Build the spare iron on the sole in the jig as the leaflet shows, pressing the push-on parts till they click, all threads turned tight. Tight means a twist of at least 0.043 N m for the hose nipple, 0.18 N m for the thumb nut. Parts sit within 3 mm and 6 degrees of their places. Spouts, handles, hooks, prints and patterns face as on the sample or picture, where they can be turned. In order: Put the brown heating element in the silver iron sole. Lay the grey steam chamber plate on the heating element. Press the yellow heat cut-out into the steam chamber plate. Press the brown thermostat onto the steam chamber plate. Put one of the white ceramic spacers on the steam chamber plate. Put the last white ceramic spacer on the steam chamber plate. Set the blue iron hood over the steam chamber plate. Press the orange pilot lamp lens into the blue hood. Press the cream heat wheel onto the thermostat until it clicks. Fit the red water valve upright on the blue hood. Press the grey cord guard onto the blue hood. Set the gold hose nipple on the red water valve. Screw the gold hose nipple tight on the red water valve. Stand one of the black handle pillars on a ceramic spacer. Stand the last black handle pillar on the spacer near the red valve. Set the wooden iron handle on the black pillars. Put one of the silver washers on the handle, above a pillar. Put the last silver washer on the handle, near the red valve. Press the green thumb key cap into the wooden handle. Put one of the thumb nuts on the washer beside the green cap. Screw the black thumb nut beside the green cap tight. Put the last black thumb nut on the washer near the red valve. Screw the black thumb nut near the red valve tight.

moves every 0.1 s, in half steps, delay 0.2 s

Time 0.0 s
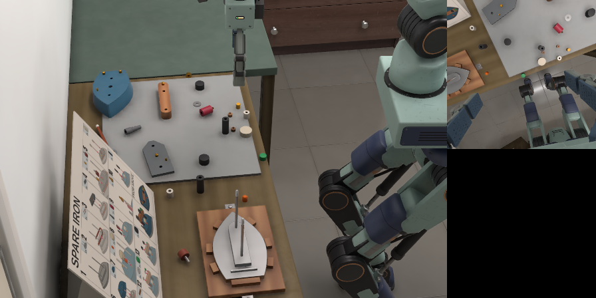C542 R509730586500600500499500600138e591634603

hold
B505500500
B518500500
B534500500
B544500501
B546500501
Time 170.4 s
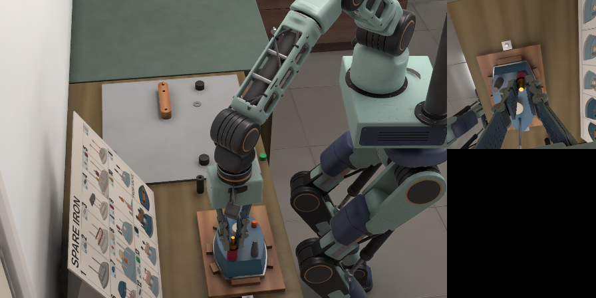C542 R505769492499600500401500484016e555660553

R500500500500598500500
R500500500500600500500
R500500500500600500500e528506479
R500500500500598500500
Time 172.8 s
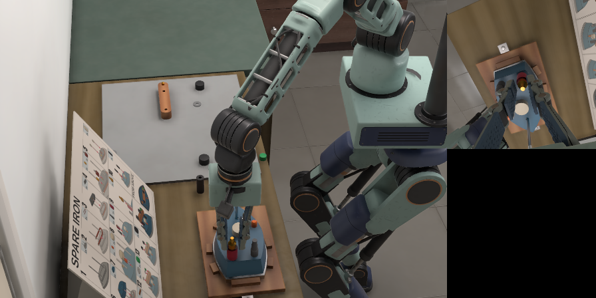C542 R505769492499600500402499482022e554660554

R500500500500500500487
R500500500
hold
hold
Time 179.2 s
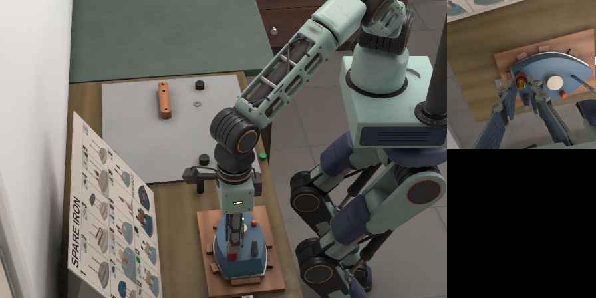C542 R505770492500600500467500594022e563662547

R500500500500400500500
R500500500500402500500
R500500500500402500500e483498514
R500500500500402500500
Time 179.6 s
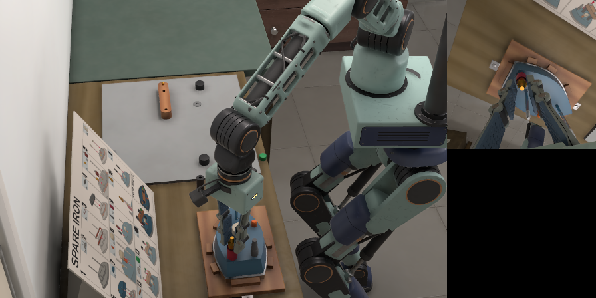C542 R505770492500600500412499547022e558661551

R500500500500408500500
R500498500500442500500
hold
R500500500
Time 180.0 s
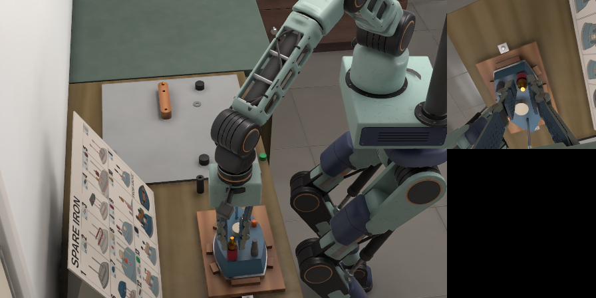C542 R505770492499600500402499482022e554661553

R500500500500500500487
hold
R500500500
hold
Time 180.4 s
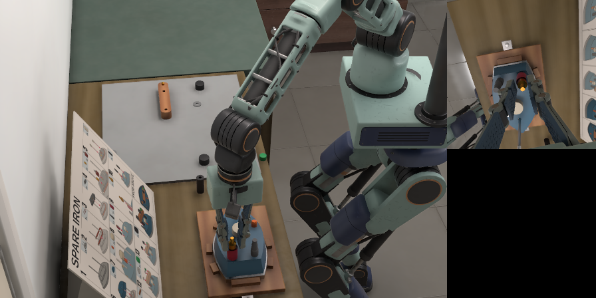C542 R505769492499600500403499478018e554660554

hold
hold
R500500500500508500500
R500500500500542500500
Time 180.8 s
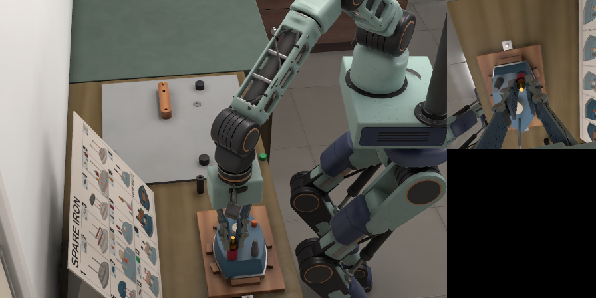C542 R505769492499600500403499478015e554661553

R500500500500578500500
R500500500500594500500
R500500500500596500500e524504480
R500500500500598500500
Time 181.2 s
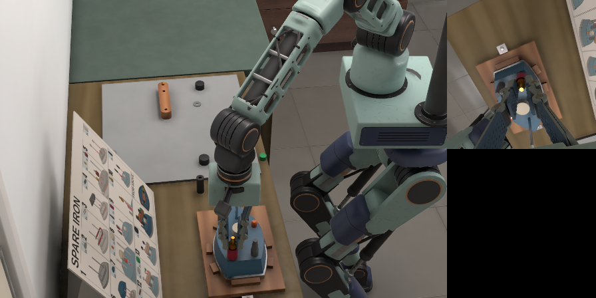C542 R505770492499600500401499517015e557661551

R500500500500598500500
R500500500500598500500
R500500500500596500500
R500500500500598500500
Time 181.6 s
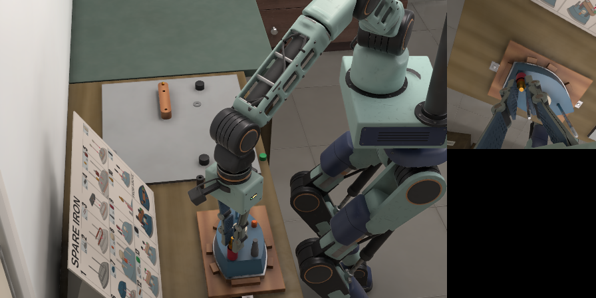C542 R505770492500600500439500579015e562662548

R500500500500590500500
R502500500502558500500
hold
R500500500500504500500
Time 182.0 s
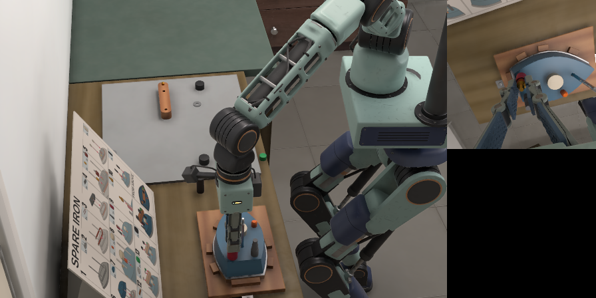C542 R505770492500600500501500600015e565663545

hold
hold
R500500500500498500510
R500500500500498500506
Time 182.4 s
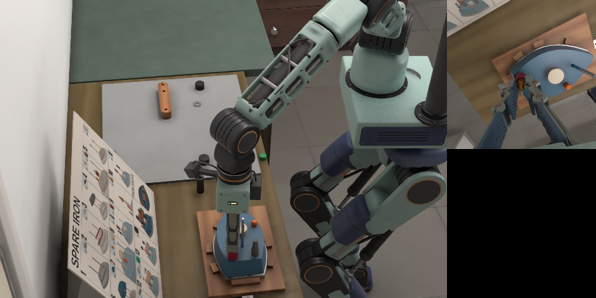C542 R505770492500600501505499600015e565663545

hold
hold
R500500500500494500500
R500500500500460500500e498498502
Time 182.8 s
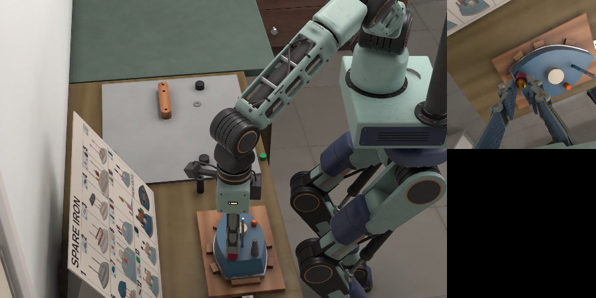C542 R505770492500600501505499600022e565663545

R500500500500422500500
R500500500500406500500
R498500500500402500500
R500500500500402500500
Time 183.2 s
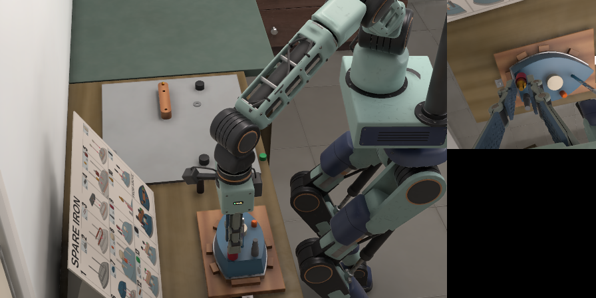C542 R505770492500600501466499594022e563662547

R500500500500400500500
R500500500500404500500
R500500500500402500500
R500500500500402498500e483498514
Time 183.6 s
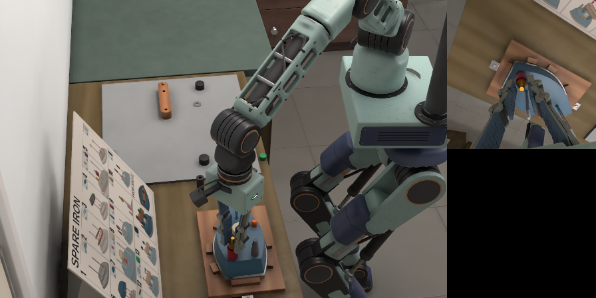C542 R505770492499600501412499547022e558661551

R500500500500408498500
R500500500500442500500
R498500500500480500500
hold
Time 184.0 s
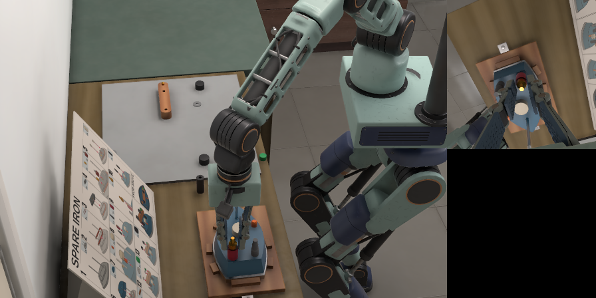C542 R505770492500600501402500482022e555661553

R500500500500500500487
hold
hold
hold
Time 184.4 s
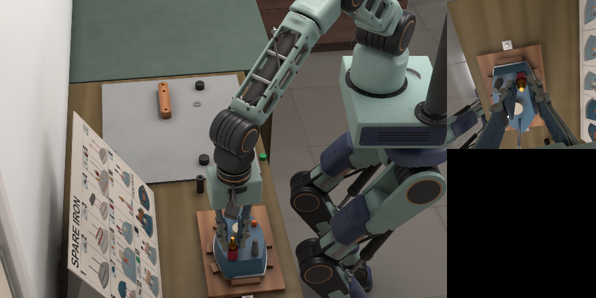C542 R505770492500600501403500478017e554661553

R500500500500508500500
R500500500500542500500
R500500500500578500500
R502500500500594500500
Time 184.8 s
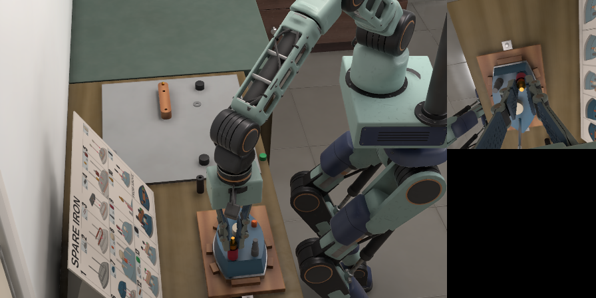C542 R505770492500600501401500484016e555661553

R500500500500598500500
R500500500500598500500
R500500500500598500500
R500500500500600502500e528506479
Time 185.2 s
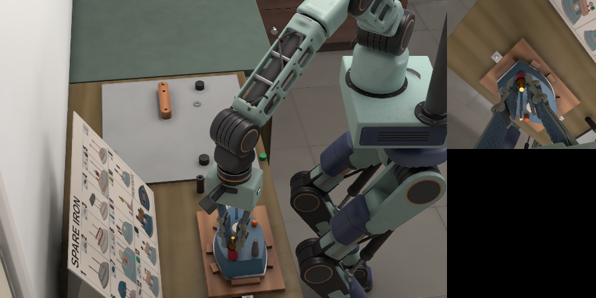C542 R505770492500600500414500551016e559661550

R500500500500596502500
R500500500500598500500
R500500500500590500510
R500500500500556500505
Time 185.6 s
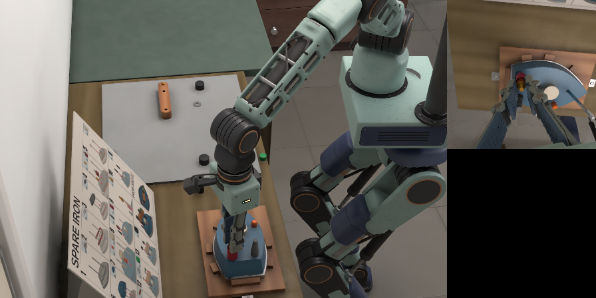C542 R505770492499600501471499596016e564663546

R502500500500522500500
hold
R500500500500492500500
R500500500500458500500
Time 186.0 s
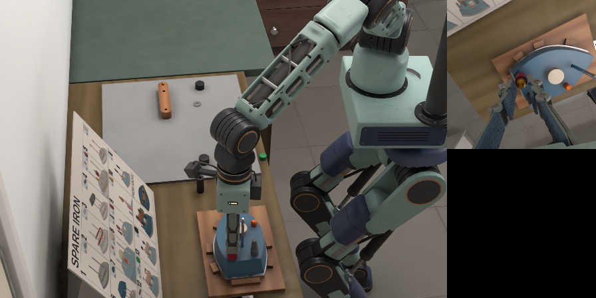C542 R505770492500600501505499600021e565663545

R498500500500422500500
R498500500500406500500
R500500500500402500500e483494514
R500500500500402500500
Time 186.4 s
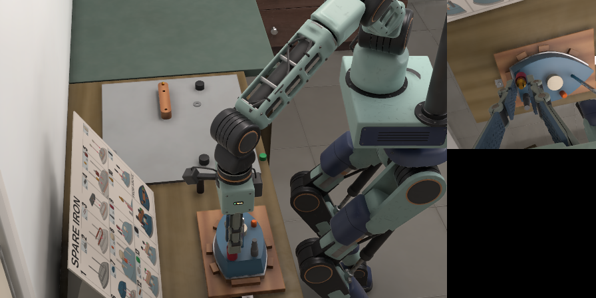C542 R505770492500600501466499594021e562662547

R500500500500402500500
R500500500500402500500
R500500500500402500500
R500500500500402498500
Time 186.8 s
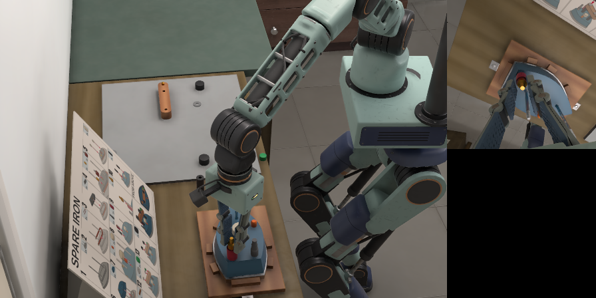C542 R505770492499600501412499547021e558661550

R500500500500410498500e483500512
R500500500500442500500
R502500500500480500500
hold
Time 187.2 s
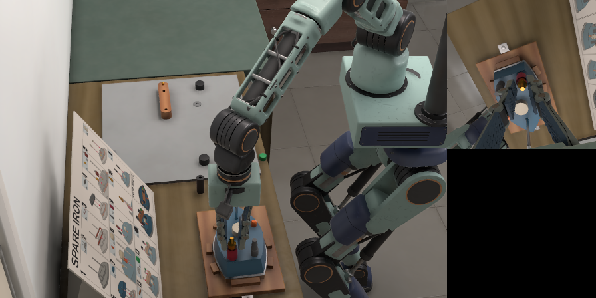C542 R505770492500600500402500482021e555661553

R498500500500500500487
hold
hold
hold
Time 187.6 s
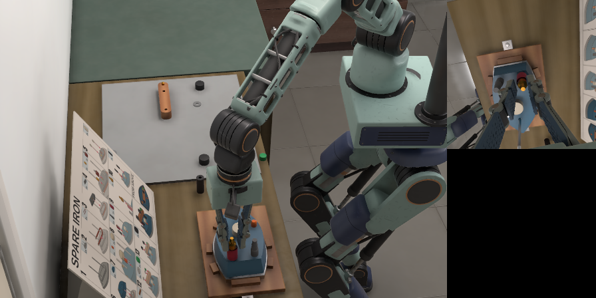C542 R505770492500600500403500478019e554661553

hold
hold
R500500500500508500500
R500500500500542500500
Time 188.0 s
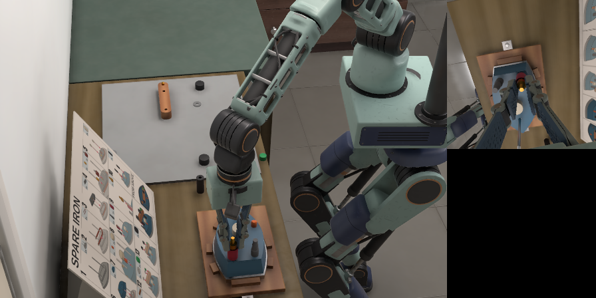C542 R505770492500600500403500478016e554661553

R500500500500578500500
R502500500500594500500
R502500500500596500500
R500500500500600500500
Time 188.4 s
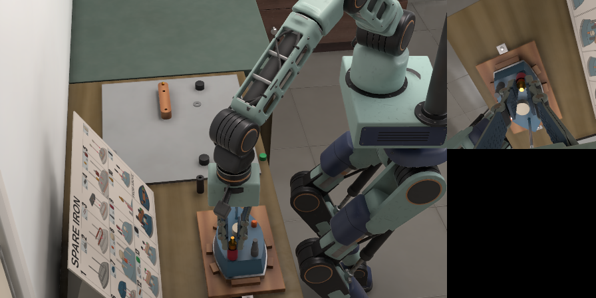C542 R505770492500600500401500516016e557661551

R500500500500598500500
R500500500500600502500e526506479
R500500500500598502500
R500500500500596500500
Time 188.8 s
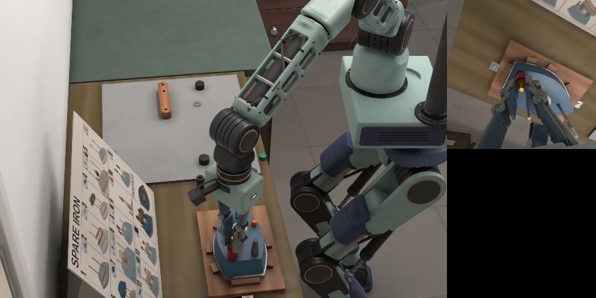C542 R505770492500600500438500579016e562662548

R500500500500592500500
R500500500500556500500
R500500500500520500500
hold
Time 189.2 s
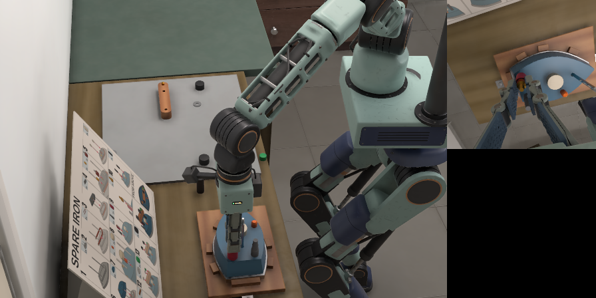C542 R505770492500600500501500600016e565663545

hold
R500500500500500500510
R500500500500500500505
hold
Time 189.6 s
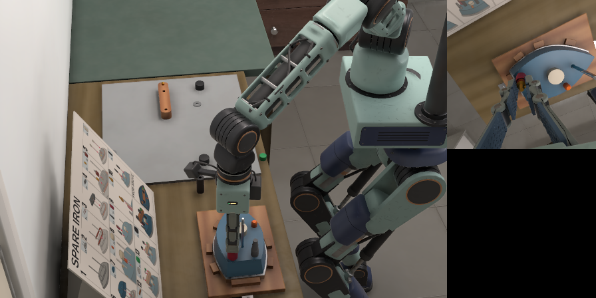C542 R505770492500600500505500600016e565663545

hold
R500500500500478500500
R500500500500438500500
R500500500500412500500e487494511
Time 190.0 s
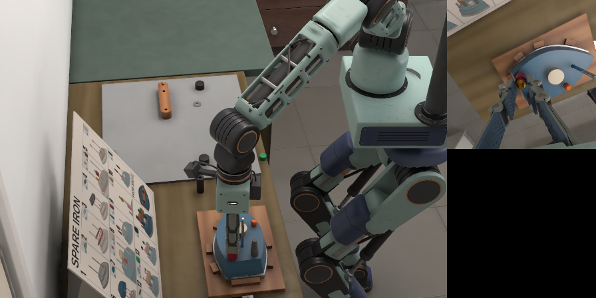C542 R505770492500600500503500600021e565663545

R500500500500404500500
R500500500500402500500
R498500502500404500500
R500500500500402500500
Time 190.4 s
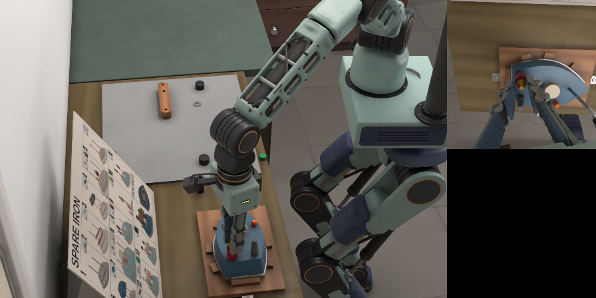C542 R505770492500600500442499581021e561662548

R502500500500402500500
R500500500500402500500
R500500500500402500500e483498514
R500500498500424500500
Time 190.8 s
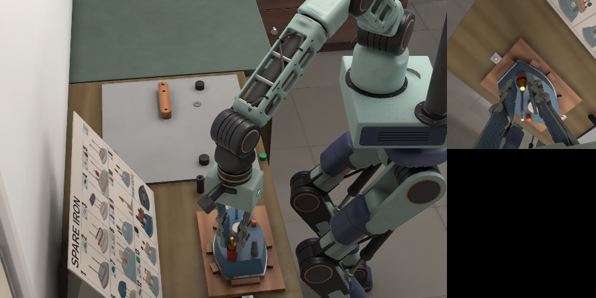C542 R505770492499600500402499522021e556661552

R500500500500462500500
hold
hold
R500498500500502500487
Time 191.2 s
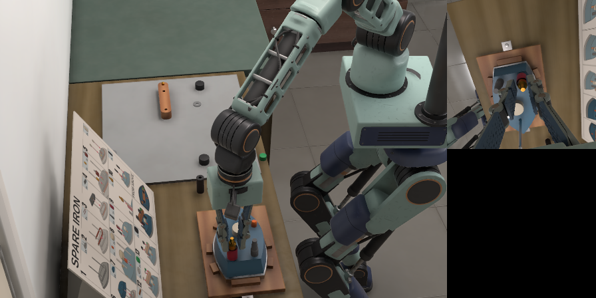C542 R505770492499600500403499478021e554661553

hold
R500500500500500500500
hold
hold
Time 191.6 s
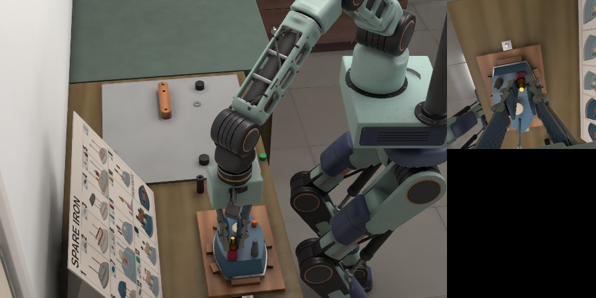C542 R505770492499600500402499478016e555660553

hold
R500500500500522500500
R500500500500560500500
R500500500500588500500
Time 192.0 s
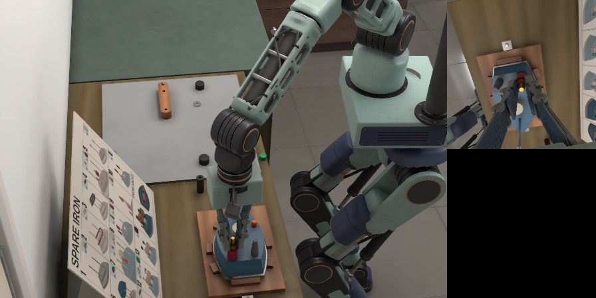C542 R505770492499600500402499480015e555660553

R500502500500596500500
R500502500500598500500
R500500500500598500500e524506480
R502500500500598500500
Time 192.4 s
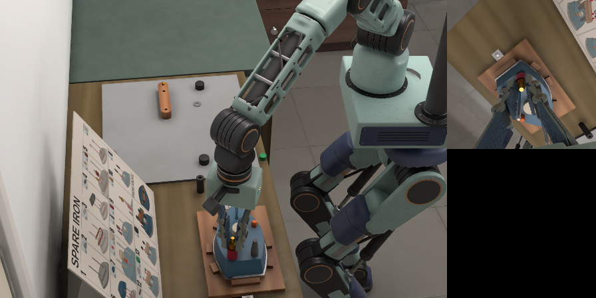C542 R505770492500600500410499543015e559661550

R502500500500598500500
R500500500500596500500
R500500500502598500500
R500500500502576500510
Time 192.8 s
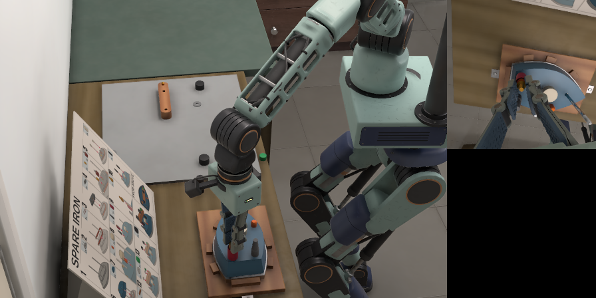C542 R505770492500600500462500593015e563662546

R500500500500538500506
hold
hold
R500502500500478500500
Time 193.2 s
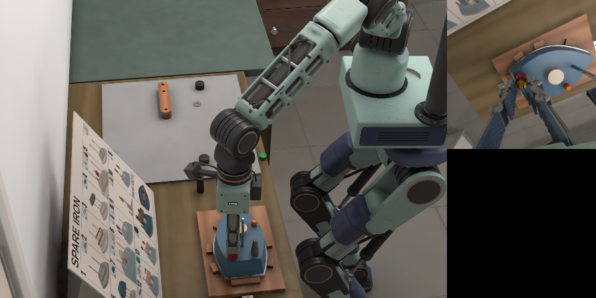C542 R505770492500600500505500600022e565663545

R500500500500440500500
R498500500500412500500e487494511
R500500500500402500500
R502500500500402500500
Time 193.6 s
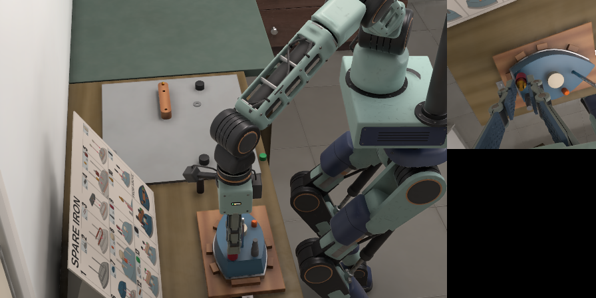C542 R505770492500600500476500597022e563662546

R500498500500402500500
R498500500500400500500
R500500500500402500500
R500500500500404500500
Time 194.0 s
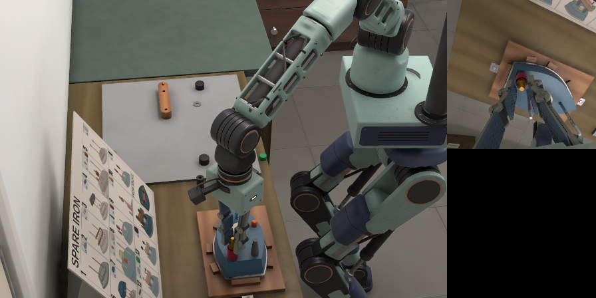C542 R505770492499600500417499555022e559661550

R500500500500404500500
R500500500500422498500e487500509
R500500500500462498500
R500500500500492500500
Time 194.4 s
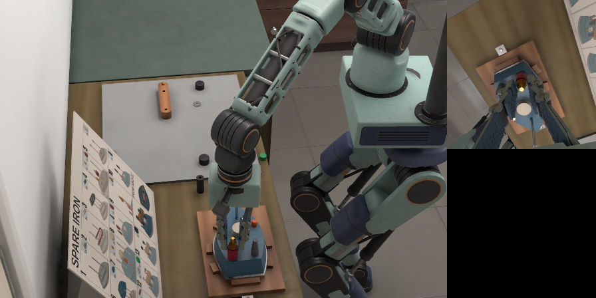C542 R505770492499600500401499487022e554661553

hold
R500500500500500500487
hold
R500500500
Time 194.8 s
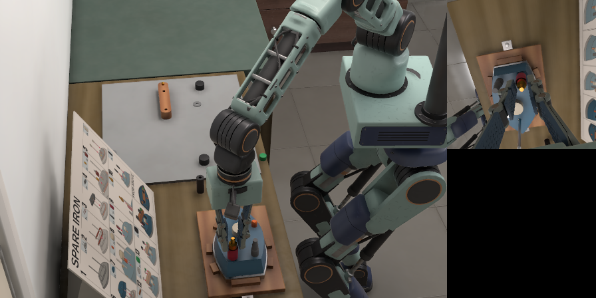C542 R505770492500600500402500478022e555661553

hold
hold
hold
R500500500500522500500
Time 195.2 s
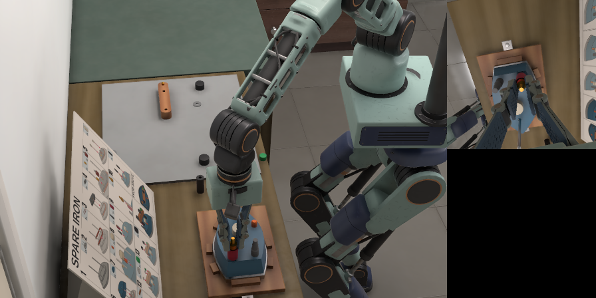C542 R505770492500600500402500478015e554661553

R500500500500562500500
R500500500500588500500
R500500500500596500500
R500500500500598500500
